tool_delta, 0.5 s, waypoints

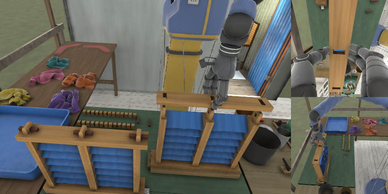R 271 390 538, 0 100 2, 4 -2 100, 54, tips 0 -40 176, 15 37 178, -15 37 178. Base. Camera 1613, 2 59 81, 100 -4 0

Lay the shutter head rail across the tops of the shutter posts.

R501487513501500500486t500522494i500482496m500482496 B500500500
